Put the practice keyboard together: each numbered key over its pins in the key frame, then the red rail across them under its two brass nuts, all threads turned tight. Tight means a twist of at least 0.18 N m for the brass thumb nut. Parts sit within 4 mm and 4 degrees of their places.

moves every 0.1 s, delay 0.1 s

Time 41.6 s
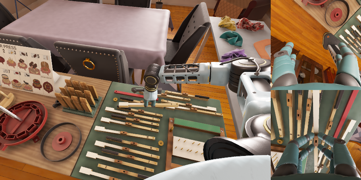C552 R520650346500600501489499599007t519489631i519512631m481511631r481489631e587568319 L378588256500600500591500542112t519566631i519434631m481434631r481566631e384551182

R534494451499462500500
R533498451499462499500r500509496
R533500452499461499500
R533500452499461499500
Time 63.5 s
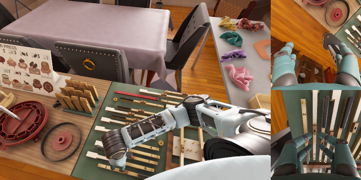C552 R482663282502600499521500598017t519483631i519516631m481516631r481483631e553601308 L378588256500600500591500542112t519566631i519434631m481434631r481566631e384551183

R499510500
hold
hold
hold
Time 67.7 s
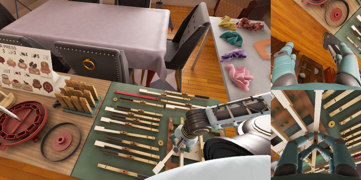C552 R557654298499600500421499561007t519488630i519512630m481506629r481493629e616547287 L378588256500600500591500542112t519566631i519434631m481434631r481566631e383552183

R572499474500474499500e506452457
R562499470500475499500e500459468
R553500473500478499500e496467481
R547500481500483499500e495475489
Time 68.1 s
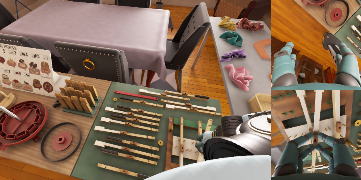C551 R581654290499600500406499535007t519488630i519512630m481506629r481493629e617532275 L378588257500600500591500542112t519566631i519434631m481434631r481566631e383552183

R539501491500489499500
R532502497499494499500t499505498i501492497
R522503499499497499500
R514503500
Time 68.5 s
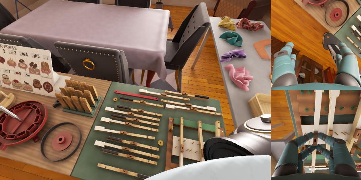C552 R595655287500600500402500522007t519488630i519512630m481506629r481493629e616527274 L378588257500600500591500542112t519566631i519434631m481434631r481566631e383552183

hold
hold
hold
hold
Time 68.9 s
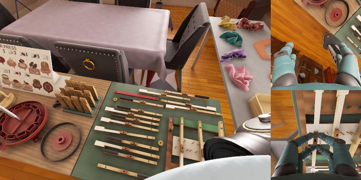C552 R597655287501600500402501522007t519488630i519512630m481506629r481493629e616527275 L378588257500600500591500542112t519566631i519434631m481434631r481566631e383552183

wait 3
R499500499
hold
R499500499500500501500
hold
hold
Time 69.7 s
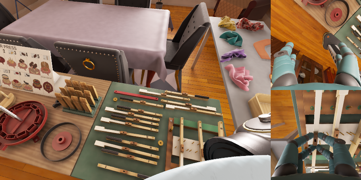C552 R596655287500600500402500522007t519488630i519512630m481506629r481493629e616527275 L378588257500600500591500542112t519566631i519434631m481434631r481566631e383552183

hold
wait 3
R499500502499495499500
R498501504498491499500
R498502504498491499500
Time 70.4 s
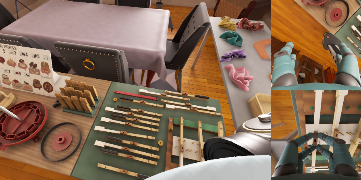C551 R596656288501600499401501517007t519488630i519512630m481506629r481493629e616528276 L378588257500600500591500542112t519566631i519434631m481434631r481566631e383552183

R499503502
R500504500
R500504499
R501505499
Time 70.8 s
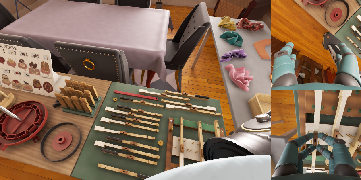C552 R596657288501600498401501513007t519488630i519512630m481506629r481493629e616529278 L378588257500600500591500542112t519566631i519434631m481434631r481566631e383552183

R501504499
hold
R500501500
hold
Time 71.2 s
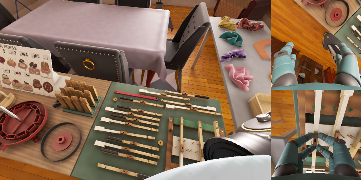C552 R596658288501600498401501513007t519488630i519512630m481506629r481493629e616530278 L378588257500600500591500542112t519566631i519434631m481434631r481566631e383552183

hold
R499504500499500501500
R499508500498500501500
R499511499
R500512499
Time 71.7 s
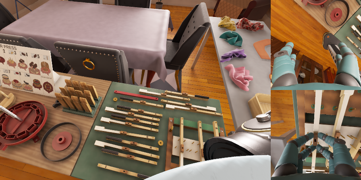C552 R596660288500600496401501513007t519488630i519512630m481506629r481493629e616532280 L378588257500600500591500542112t519566631i519434631m481434631r481566631e383552183

R500512499
R500511499
R500508499
R500505499
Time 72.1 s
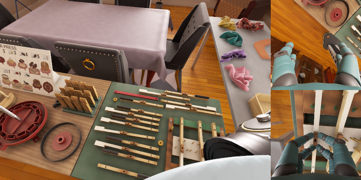C552 R596664288500600496401501513007t519488630i519512630m481506629r481493629e617536282 L378588257500600500591500542112t519566631i519434631m481434631r481566631e383552183

hold
hold
hold
Rt500503499i500496499m500498499r500502499
Rt500501500i500501500m500501500r500501500
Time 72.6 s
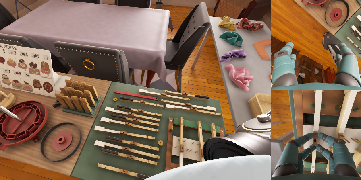C552 R596665288500600496401501513010t519487631i519513631m481508629r481493629e617537282 L378588257500600500591500542112t519566631i519434631m481434631r481566631e383552183

Rt500498500i500502500m500502500r500498500
Rt500496500i500503500m500503500r500496500
hold
Rt500498500m500502500
Rt500501500
Rr500498501
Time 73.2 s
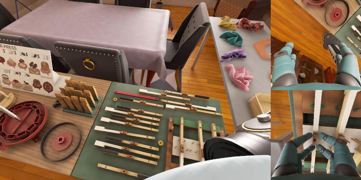C552 R596665288500600496401501513014t519485630i519515631m481510629r481490629e617537282 L378588257500600500591500542112t519566631i519434631m481434631r481566631e383552183

R500498500
R500494500
R499488499
R498483499
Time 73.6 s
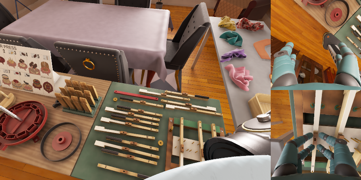C552 R596663288500600496401501513013t519486630i519515631m481510629r481489630e616535281 L378588257500600500591500542112t519566631i519434631m481434631r481566631e383552183

R487482500500502500500t500499500m500504501r500497500
R470486502500506500500i500501500m500505501r500496501
R451491504500512500500t500498500m500505501r500496501
R437496506500519500500m500504501r500497501
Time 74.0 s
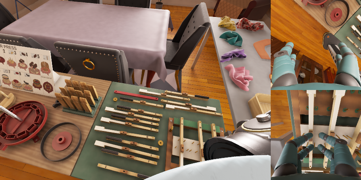C551 R585658289500600496402501522015t519484630i519516631m481514630r481486631e616533280 L378588257500600500591500542112t519566631i519434631m481434631r481566631e383552183

R430498509500526500500t500499501
R429499512501530499500i500501500r500498500
R431500513501533499500
R432500510501534500500r500499500
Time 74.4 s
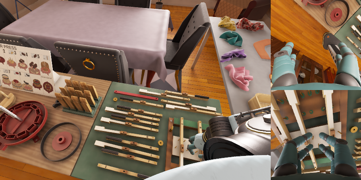C552 R560658292500600496416502554017t519483631i519516631m481516631r481484631e616548288 L378588257500600500591500542112t519566631i519434631m481434631r481566631e383552183

R433500506501536500500
R433499501501537500500
R435499499502538500500e463548540
R435499499502538500500
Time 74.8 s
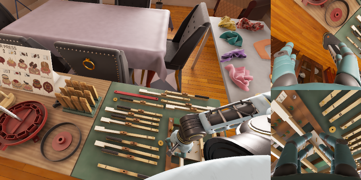C552 R540658293500600497442502582017t519483631i519517631m481516631r481484631e607565302 L378588257500600500591500542112t519566631i519434631m481434631r481566631e383552183

R436500501501537500500
R434500503501537500500
R433500504501536500500
R431499504501535500500
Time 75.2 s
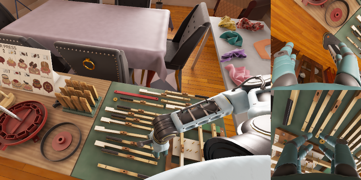C552 R518657294500600499482501598017t519484631i519517631m481516631r481484631e589580312 L378588256500600500591500542112t519566631i519434631m481434631r481566631e383552183

R432501504501531500500
R436505504501526500500e440529506
R447512504501520500500e449522502
R460518503501514501500
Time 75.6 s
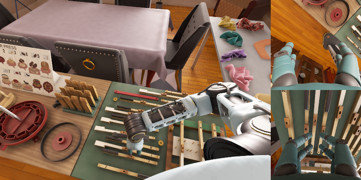C552 R496659296501600500516500599017t519484631i519517631m481516631r481484631e568591315 L378588256500600500591500542112t519566631i519434631m481434631r481566631e384552183

R475520502501508501500
R488518501
R497513500
hold
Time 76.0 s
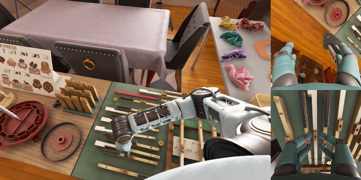C552 R489665296501600500523500597017t519484631i519517631m481516631r481484631e561595313 L378588256500600500591500542112t519566631i519434631m481434631r481566631e384552183

hold
hold
R501500500
hold
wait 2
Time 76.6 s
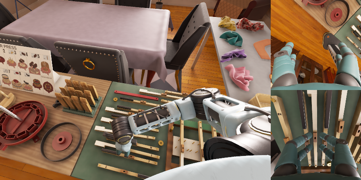C552 R489666297500600500522500597017t519484631i519517631m481516631r481484631e561595313 L378588256500600500591500542112t519566631i519434631m481434631r481566631e384552183

hold
R502499500
hold
hold
R502500500
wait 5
R500505498
R500511496
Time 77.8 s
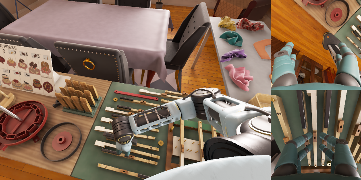C552 R489667296500600500523500597017t519484631i519517631m481516631r481484631e562595313 L378588256500600500591500542112t519566631i519434631m481434631r481566631e384552183

R500514496
R501513497t500506499i500496500m500495500r500504500
R501510499
Rt500506500i500496500r500504500
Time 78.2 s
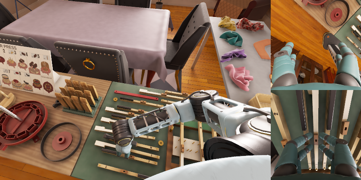C552 R489671296501600500522500597010t519488631i519514631m481513631r481487631e561597312 L378588256500600500591500542112t519566631i519434631m481434631r481566631e384552183

R501503500t500502500i500496500m500498500r500504500
Rt500499500i500495500m500501500r500504500
Ri500501500r500502500
Rt500505498i500496498m500494498r500504498
Rt500509497i500491496m500489496r500508496
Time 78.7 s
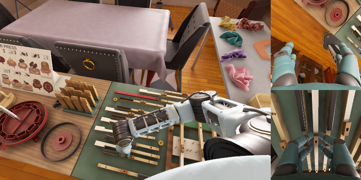C552 R488672296500600500523500597009t519488631i519513631m481514631r481488631e561597312 L378588256500600500591500542112t519566631i519434631m481434631r481566631e384552183

R501498499i500490496m500488496r500509496
R501491499i500490496
R501482500500499501500t500506498m500490496
R501469500500494500500
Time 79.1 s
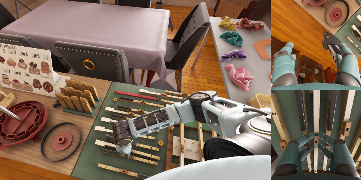C552 R488670296500600500522500597007t519490631i519513631m481512631r481489630e561597312 L378588256500600500591500542112t519566631i519434631m481434631r481566631e384552183

R502459500500488500500e502484514
R509451500500479500500e507478517
R518450500500471500500e515473518
R531460500500465500500e527471514
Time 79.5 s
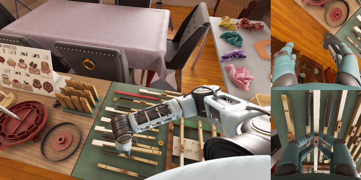C552 R491654296499600501502499600007t519490631i519513631m481512631r481489630e564590317 L378588256500600500591500542112t519566631i519434631m481434631r481566631e384552183

R543473500500461499500
R550486500499460499500
R553493500499459499500
R552498501499459499500
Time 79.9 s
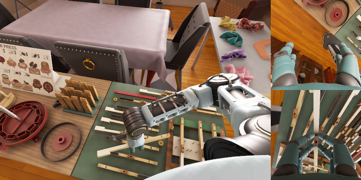C552 R503647296499600501462499593007t519490631i519513631m481512631r481489630e578580318 L378588256500600500591500542112t519566631i519434631m481434631r481566631e384552182

R552500503500459499500
R549500508500459499500
R548500514500460499500
R551500519500461500500
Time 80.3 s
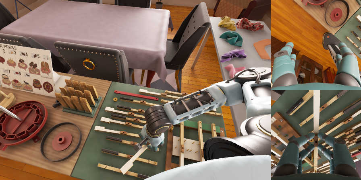C552 R522647299500600500419500559007t519490631i519513631m481512631r481489630e594570313 L378588256500600500591500542112t519566631i519434631m481434631r481566631e384552183

R555500521500464500500
R559500517500471500500
R557502511500479499500
R546509497500488499500
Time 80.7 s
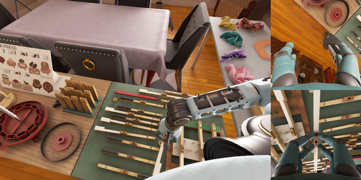C552 R539647305499600500404499529007t519490631i519513631m481512631r481489630e610557300 L378588256500600500591500542112t519566631i519434631m481434631r481566631e383552182

R531516485
R517519479
R508517480
R503512485
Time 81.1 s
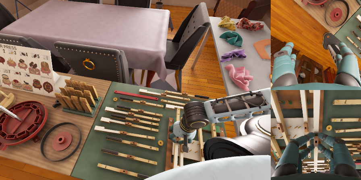C552 R549652301500600500402500522007t519490631i519513631m481512631r481489630e612555295 L378588257500600500591500542112t519566631i519434631m481434631r481566631e383552183

R501508490
R501504494
hold
hold
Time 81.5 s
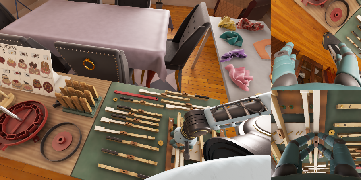C552 R550655298500600500402500522007t519490631i519513631m481512631r481489630e612556296 L378588257500600500591500542112t519566631i519434631m481434631r481566631e383552183

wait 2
R500501498500499500500
R500502496501497500500
R500502496
R500502497
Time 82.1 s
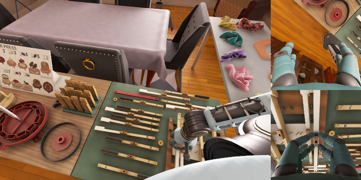C552 R550656297500600500402500520007t519490631i519513631m481512631r481489630e612557296 L378588257500600500591500542112t519566631i519434631m481434631r481566631e383552183

R500503499
R500505499
R501505500
R501504499
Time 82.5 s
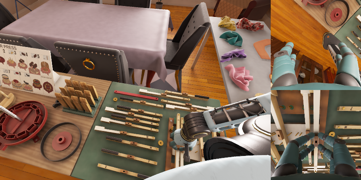C552 R549657297500600501402500519007t519490631i519513631m481512631r481489630e611558297 L378588257500600500591500542112t519566631i519434631m481434631r481566631e383552183

hold
R500501499
hold
hold
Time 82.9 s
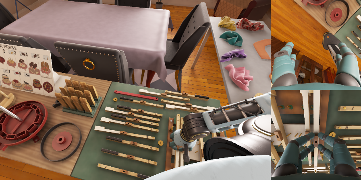C552 R549658297500600501402500519007t519490631i519513631m481512631r481489630e611558297 L378588257500600500591500542112t519566631i519434631m481434631r481566631e383552183

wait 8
R500503498
R500506498499500501500r500507498
R500510498
R501511498
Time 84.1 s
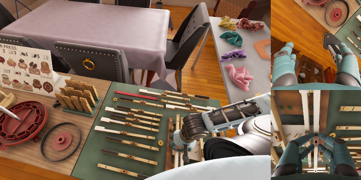C552 R549660297499600500402499519007t519490631i519513631m481511631r481488631e611559298 L378588257500600500591500542112t519566631i519434631m481434631r481566631e383552183

R501512498
R501511499
R500508499r501508496
R500505499
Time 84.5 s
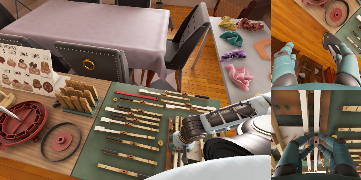C552 R549664296499600500402499519007t519490631i519512631m481511631r481489631e609561299 L378588257500600500591500542112t519566631i519434631m481434631r481566631e383552183

hold
hold
R501500499
hold
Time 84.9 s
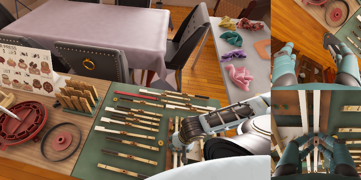C552 R549664296499600500402499519007t519490631i519512631m481511631r481489630e609562299 L378588257500600500591500542112t519566631i519434631m481434631r481566631e383552183

hold
Rt500503499i500495498m500495498r500504499
Rt500499500i500499500m500501500r500501500
Rt500498500i500502500m500502500r500498500
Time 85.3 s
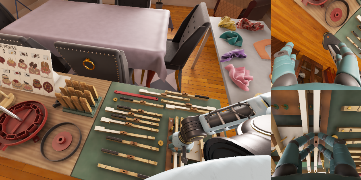C552 R549664296499600500402499519008t519489631i519513631m481513631r481488631e609561299 L378588257500600500591500542112t519566631i519434631m481434631r481566631e383552183

Rt500496500i500504500m500504500r500496500
hold
hold
Rt500497500i500501500r500497500
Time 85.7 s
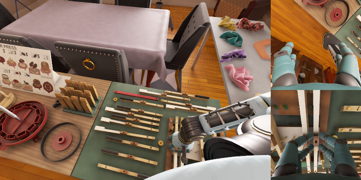C552 R549664296499600500402499519013t519487630i519517631m481516631r481486630e609562299 L378588256500600500591500542112t519566631i519434631m481434631r481566631e384552183

Rt500497501i500499500r500496501
R502498499t500496501i500499500
R502494499r500496501
R501488499t500496501r500496501
R499483500
R489483503500503500500t500499500r500501500
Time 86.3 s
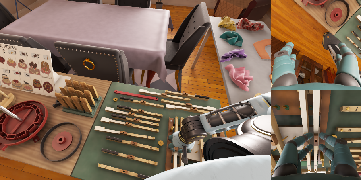C552 R549661296499600500402499519016t519483631i519516631m481516631r481483631e610560298 L378588256500600500591500542112t519566631i519434631m481434631r481566631e383552183

R475487508501509500500r500501500
R460492512500518500500i500501500e475520528
R449495515500527500500
R446497517500534500500
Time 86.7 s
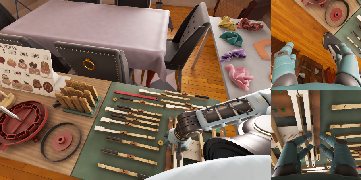C552 R538658300500600500407500536017t519483631i519516631m481516631r481484631e604565305 L378588257500600500591500542112t519566631i519434631m481434631r481566631e383552183

R446499516500538500500m500501500
R449500515500540500500
R451499514500541500500
R452499514501541501500
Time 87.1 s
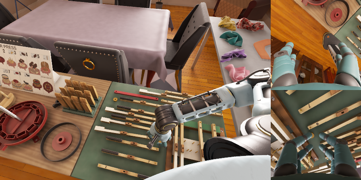C552 R522657305500600500428501570017t519483631i519517631m481517631r481484631e590574314 L378588256500600500591500542112t519566631i519434631m481434631r481566631e384552182

R452499514501541501500
R451500515501541501500e458520512
R450501515500540500500e456519510
R450503515500537500500e455518507
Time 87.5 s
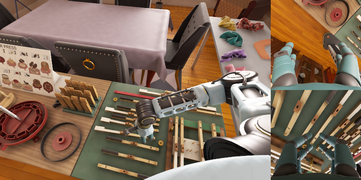C552 R505657310500600500470500595017t519483631i519517631m481517631r481484631e575582319 L378588256500600500591500542112t519566631i519434631m481434631r481566631e384552182

R453506514500533501500e456518503
R460512512501527501500
R469517509501520501500
R480520506501512501500
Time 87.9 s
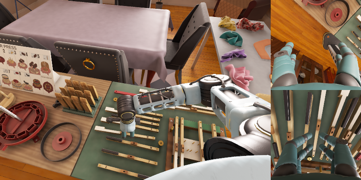C552 R489660315501600499508501600017t519483631i519517631m481517631r481484631e562587319 L378588256500600500591500542112t519566631i519434631m481434631r481566631e384552182

R490517503501506501500
R497512502
R501506501
hold
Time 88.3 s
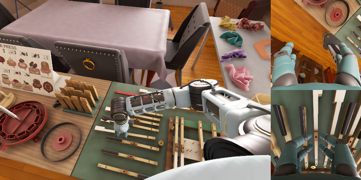C552 R485666316500600500516500599017t519483631i519517631m481517631r481484631e558590318 L378588256500600500591500542112t519566631i519434631m481434631r481566631e384552182

hold
hold
hold
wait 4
R501506499
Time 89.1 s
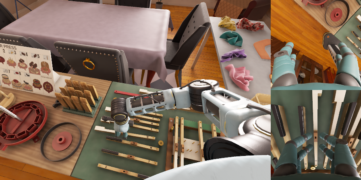C552 R485666316500600500516500599017t519483631i519517631m481517631r481484631e558590318 L378588256500600500591500542112t519566631i519434631m481434631r481566631e384552182

R501511499
R501515499
R501513499t500505500i500495500m500495500r500504500
R502510499
